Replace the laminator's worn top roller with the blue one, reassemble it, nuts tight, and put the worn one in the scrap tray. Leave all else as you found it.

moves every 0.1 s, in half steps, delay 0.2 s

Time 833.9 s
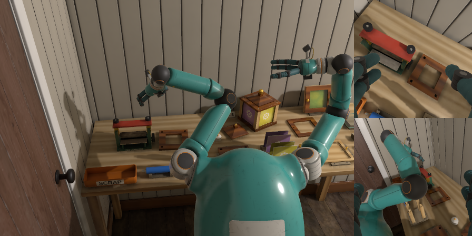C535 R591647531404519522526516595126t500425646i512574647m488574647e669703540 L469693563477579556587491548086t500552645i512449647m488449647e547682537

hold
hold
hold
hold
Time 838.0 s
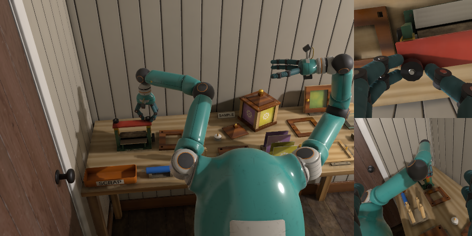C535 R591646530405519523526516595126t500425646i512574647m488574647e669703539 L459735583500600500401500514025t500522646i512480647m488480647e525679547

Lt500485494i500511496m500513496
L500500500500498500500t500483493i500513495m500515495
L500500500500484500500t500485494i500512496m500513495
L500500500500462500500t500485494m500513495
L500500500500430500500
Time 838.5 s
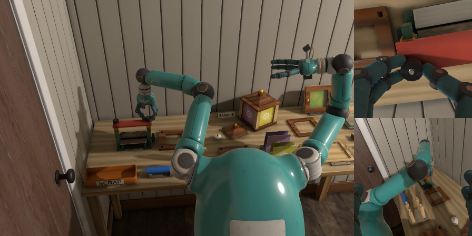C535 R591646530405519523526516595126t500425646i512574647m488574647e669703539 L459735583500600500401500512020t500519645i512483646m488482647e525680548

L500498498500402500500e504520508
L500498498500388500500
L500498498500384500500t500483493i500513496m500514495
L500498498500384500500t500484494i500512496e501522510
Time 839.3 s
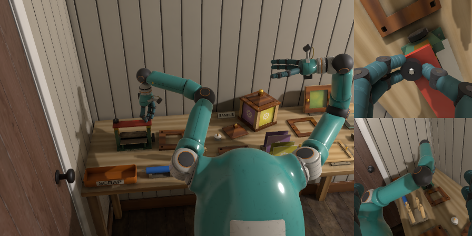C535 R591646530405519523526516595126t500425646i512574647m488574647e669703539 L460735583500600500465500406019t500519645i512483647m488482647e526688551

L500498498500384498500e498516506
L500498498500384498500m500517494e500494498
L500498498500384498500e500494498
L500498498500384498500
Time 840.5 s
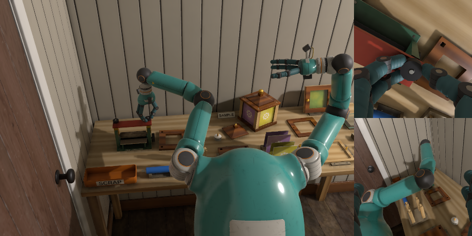C535 R590646530405519522526516595126t500425646i512574647m488574647e669703540 L460735584500600500579500561019t500519645i512483646m488482647e526693553

L500498498500384498500
L500498498500384498500e498492498
L500498498500384500500e502490496
L502498498502386500500t500484494i500512496m500514495
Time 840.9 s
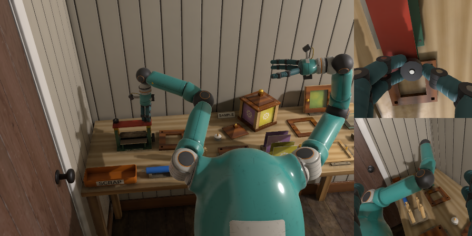C535 R590646530405519522526516595126t500425646i512574647m488574647e669703539 L459735584500600500494500600019t500519645i512484646m488482647e525693553

L500498498500394500500t500482492i500513495m500515494e502516504
L500498500500432498500t500486495i500509497m500512496
L500498500500474500500t500484493i500511496m500513495
Lt500486495i500509497m500512496
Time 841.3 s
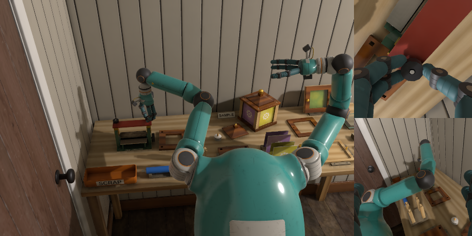C535 R591646530405519522526516595126t500425646i512574647m488574647e669703539 L459735584500600500425500566019t500519645i512484646m488482647e525694554

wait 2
Lm500511496
L500498500500502500500t500493497i500505498m500506498
L500498500500504500500t500500499i500501500m500501500
L502500500500512500500t500502500i500499500m500499500
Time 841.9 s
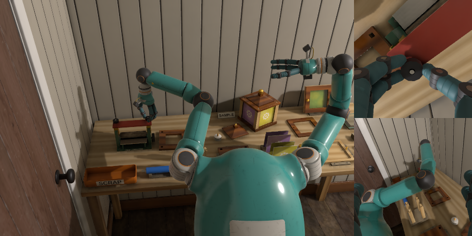C535 R591646530405519523526516595126t500425646i512574647m488574647e669703539 L459735584500600500422500562020t500519645i512483646m488482647e525695554

L502500502500526500500t500502500i500497500m500497500
L500500502500554500500t500503500i500496500m500496500
L500500500500588500500t500505500i500494500m500494500e504482492
L502500500500610500500t500503500i500495500
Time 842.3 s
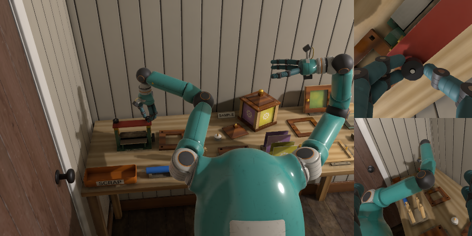C535 R591646530405519523526516595126t500425646i512574647m488574647e669703539 L460735584500600500432500574025t500522645i512481647m488480647e525694554

L502500500500618500500m500498500e505478490
L502500500500620502500
L502500498500620502500e505474488
L502500498500618502500
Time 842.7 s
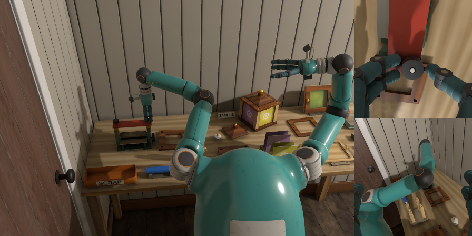C535 R591646530405519523526516595126t500425646i512574647m488574647e669703539 L460735584500600500507500600033t500526645i512475647m488475647e526689552

L502500498500618500500e499472488
L502500498500620500500
L500500498500620502500e499470486
L500500498500618502500
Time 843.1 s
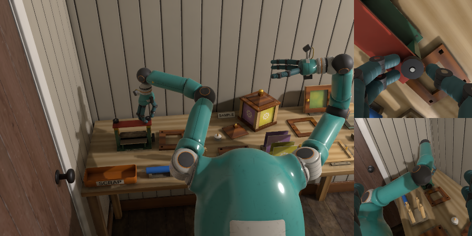C535 R591646530404519522526516595126t500425646i512574647m488574647e669703540 L460735584500600500582500557033t500526645i512475647m488475647e526684549

L500500498500618500500e495470486
L500500498500618500500
L498500498500620502500e491466483
L498500498500620502500
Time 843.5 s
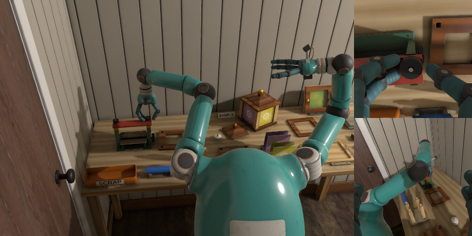C535 R591646530404519523526516595126t500425646i512574647m488574647e669703539 L460735583500600500596500473033t500526645i512475647m488475647e525677546

L498500498500618500500e485464481
L498500500498616502500e491480489
L498500500500616502500e496492496
L500500500500614500500e500502502
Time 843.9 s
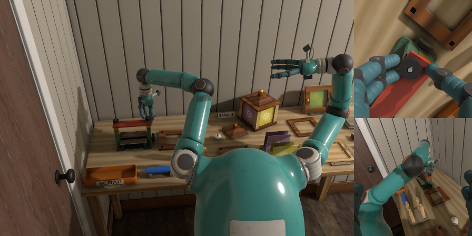C535 R591646530404519523526516595126t500425646i512574647m488574647e669703539 L460735583500600500540500408033t500526645i512475647m488475647e523671543

L498500500500614500500e500506504
L498500502500614502500e500504502
L498500502500612502500e500502502
L500498502500598500500
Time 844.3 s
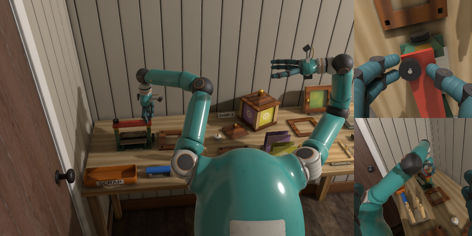C535 R591646530404519522526516595126t500425646i512574647m488574647e669703540 L460735583500600500456500410033t500526645i512475647m488475647e523671543

L500500500500558500500
hold
hold
L500500500500498500500t500498500i500502500m500503500
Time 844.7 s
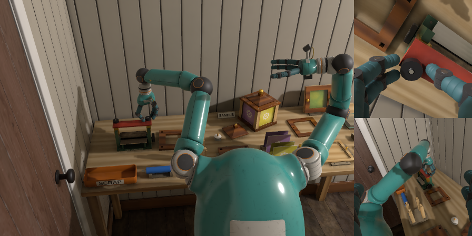C535 R591646530405519523526516595126t500425646i512574647m488574647e669703539 L459735583500600500415500448033t500526645i512475647m488475647e522670543

L500500500500492500500t500495500i500505500m500506500e506516508
L500500500500480500500i500505500m500506500e515536519
L500500500500462500500t500495500i500505500m500501499e515546525
L500500500500428500500t500499500i500501500m500503499
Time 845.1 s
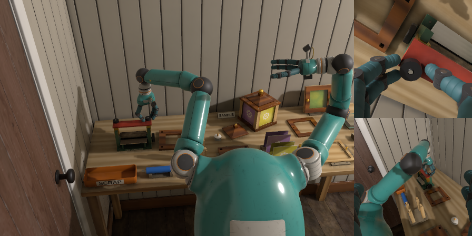C535 R591646530404519522526516595126t500425646i512574647m488574647e669703540 L460735583500600500416500446029t500524645i512477647m488477647e523671543

L500500498500398498500t500494497i500505498m500508497
L502500498500384498500t500489495i500509496m500512496
L500500500500382500500t500487495i500511496m500514496e505528512
L500498500500380500500t500486495i500511496m500514496
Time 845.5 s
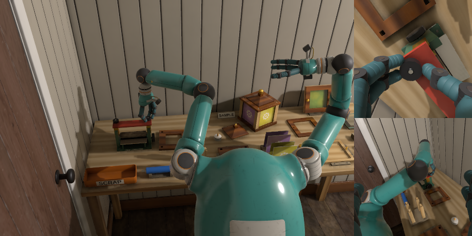C535 R591646530405519523526516595126t500425646i512574647m488574647e669703539 L460735583500600500463500407021t500519645i512481646m488480647e526683549

L500498498500380498500t500488496i500509497m500512496e502516506
L500498498500380498500t500487494i500510496m500513495e500510504
L500498500500382500500t500485494i500512496m500515495
L500498500500382500500e504524508
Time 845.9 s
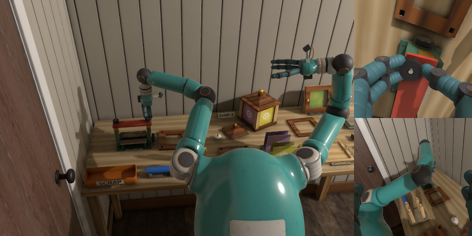C535 R591646530405519523526516595126t500425646i512574647m488574647e669703539 L460735583500600500548500413019t500518644i512482646m488481646e526687550

L500498498500380498500
L498498498500380498500e498520508
L498498498500380498500
L500498498500380500500e498514506
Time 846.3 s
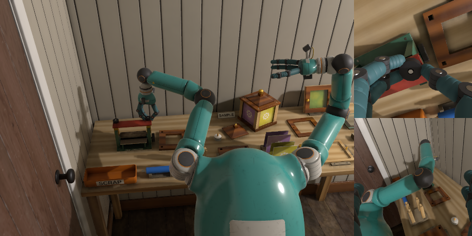C535 R591646530405519523526516595126t500425646i512574647m488574647e669703539 L461735584500600500598500482019t500518644i512482646m488481646e526692552

L500498498500380498500e500494498
L500498498500380498500e496494500
L500498496500380498500e498498500
L500498496500382498500e500500500
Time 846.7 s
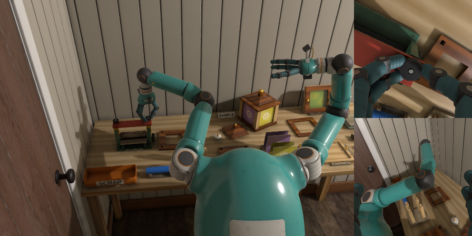C535 R590646530405519522526516595126t500425646i512574647m488574647e669703539 L460735584500600500576500565019t500518645i512482646m488481646e526693553

L500498496500382498500e500488496
L500498498500380498500e500494498
L500498498500380500500
L500498498500380500500e496518508
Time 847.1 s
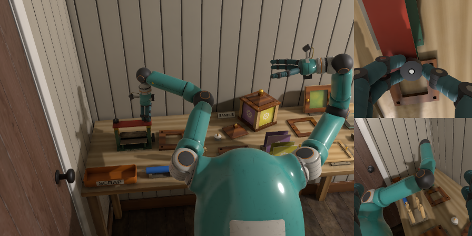C535 R590646530405519523526516595126t500425646i512574647m488574647e669703539 L460735584500600500508500600019t500519645i512483646m488482646e526693553

L500498498500390498500
L500498498500430498500
L502498500500474500500t500489496i500506498m500509497
L502498500
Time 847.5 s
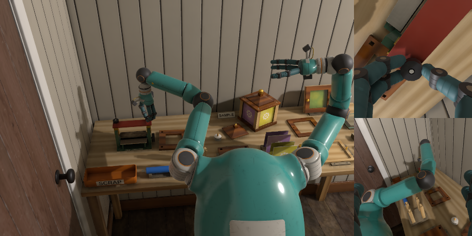C535 R591646530405519522526516595126t500425646i512574647m488574647e669703539 L459735584500600500425500566019t500519645i512483646m488482646e525696554

Li500507497m500510496
Lt500490496i500506498m500508497
L502498500500502500500t500497499i500502499m500503499
L502498500500508500500t500501500i500499500m500499500
L502498500500520500500t500502500i500498500m500498500
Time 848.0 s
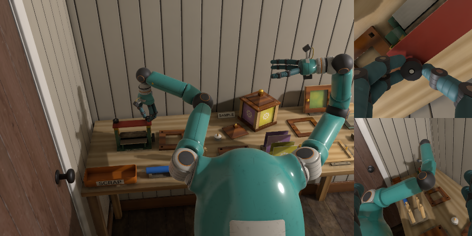C535 R590646530405519522526516595126t500425646i512574647m488574647e669703539 L459735584500600500422500562020t500519645i512483646m488481646e525697554

L502500500500538500500t500503500i500497500m500497500e502490496
L500500500500572500500t500503500i500496500m500496500
L500500500500602500500t500503500e502478492
L502500500500616502500i500497500m500497500
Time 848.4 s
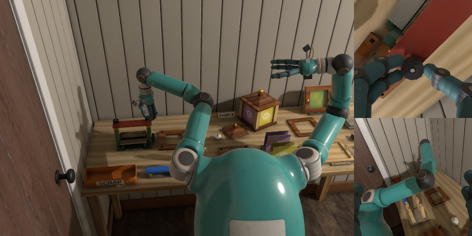C535 R591646530405519523526516595126t500425646i512574647m488574647e669703539 L460734584500600500445500584027t500523645i512479646m488478646e525695554

L502500500500618502500e505476490
L502500500500618502500t500501500
L502500500500618502500i500499500
L502500498500620502500e503476490
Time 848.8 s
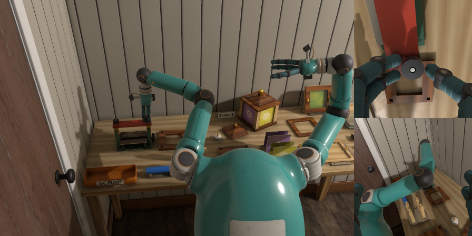C535 R591646530405519523526516595126t500425646i512574647m488574647e669703539 L460734584500600500529500596032t500525645i512477646m488476647e526690552

L502500498498620500500
L500500498500618500500e499472488
L500502498500618502500
L500498498500620502500e497468486
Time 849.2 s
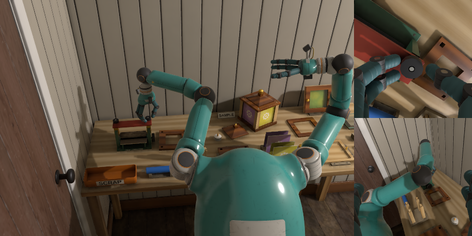C535 R591646530404519522526516595126t500425646i512574647m488574647e669703539 L461735584501600500593500538033t500525645i512476646m488475647e526685550

L500498498500620500500
L498500498500618500500e493466484
L498502498500618502500
L500500498500620502500e493468484
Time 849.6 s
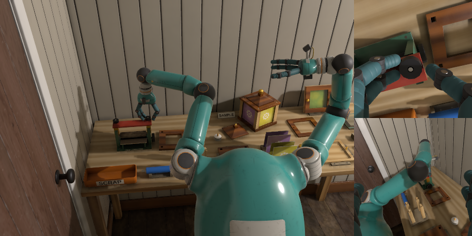C535 R591646530404519522526516595126t500425646i512574647m488574647e669703539 L460734583500600500588500452033t500525645i512476646m488475647e525678547

L498500498500618500500
L498500500500616500500e485468483
L498500500500614502500e492484492
L498498500500614502500e500500500
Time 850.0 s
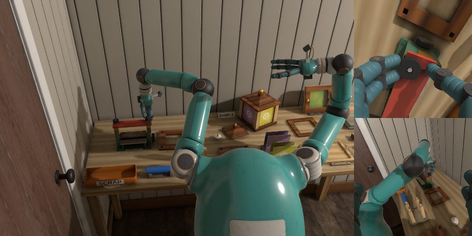C535 R591646530404519522526516595126t500425646i512574647m488574647e669703539 L460735583500600500519500402033t500525645i512476646m488475647e523671543

L498500500500614502500e500502502
L498502502500614500500e500506504
L498500502500610500500
L500500502500578500500e498498500
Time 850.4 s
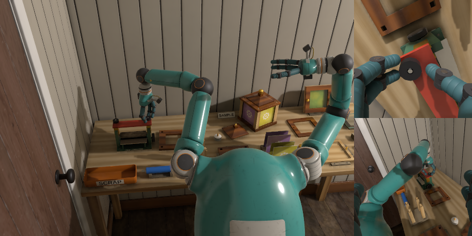C535 R591646530405519523526516595126t500425646i512574647m488574647e669703539 L460734583500600500447500415033t500525645i512476646m488475647e523671543

L500500500500534500500
L500500500500508502500
hold
Lt500499500i500501500m500502500
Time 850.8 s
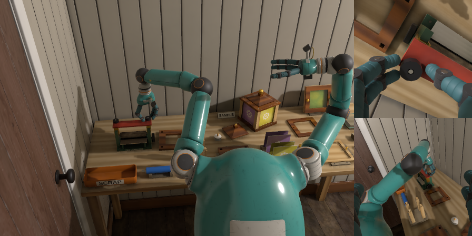C535 R591646530405519523526516595126t500425646i512574647m488574647e669703539 L459734583500600500415500448033t500525645i512476646m488475647e522671543

L500500500500498500500t500495500i500504500m500505500
L500500500500496500500e502510506
L500500500500484500500t500495500i500504500m500505500e509528515
L500500498500468500500t500496500i500504500m500500499e513544523
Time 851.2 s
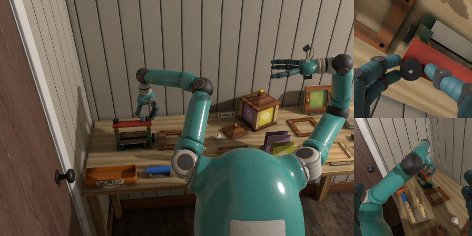C535 R591646530405519523526516595126t500425646i512574647m488574647e669703539 L459734583500600500415500447028t500523645i512478646m488478647e523671543

L500500498500438498500t500499500i500501500m500501499
L500500498500406498500t500494498i500503499m500507498
L502500500500388500500t500490496i500507498m500512497
L502500500500382500500t500487494i500510496m500513496e505530514
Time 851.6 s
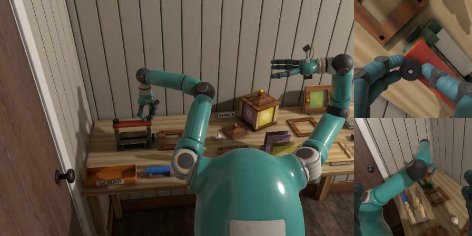C535 R591646530405519523526516595126t500425646i512574647m488574647e669703539 L460734583500600500439500421023t500519645i512481646m488478646e525679547

L500500500500380498500t500486494i500511496m500514496
L500500500500380498500t500488495i500509497m500511497e500514506
L500498500500382500500t500486495i500510497m500513496
L500498498500382500500t500484493i500511496m500514495e502516506
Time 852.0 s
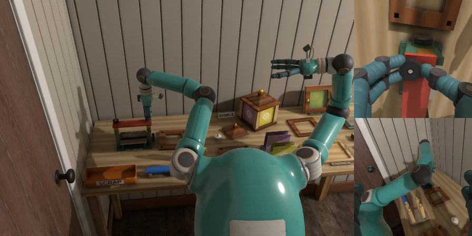C535 R591646530405519523526516595126t500425646i512574647m488574647e669703539 L460735583500600500522500402019t500517644i512482646m488480646e526686550

L498500500500380498500i500512496m500515495
L498498498500380498500
L498498498500380500500e500522508
L498498498500380500500
